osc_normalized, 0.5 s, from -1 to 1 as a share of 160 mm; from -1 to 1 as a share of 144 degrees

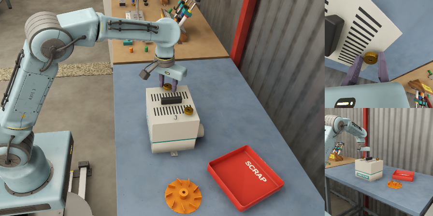R 566 127 164, -1 0 -100, -78 63 0, 39. Base. Camera 437 -581 715, 13 72 -68, 99 -15 3

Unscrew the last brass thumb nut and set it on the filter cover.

[0.101, 0.036, 0.001, -0.002, 0.002, -0.396, -0.08, 0.000, 0.000, 0.000]
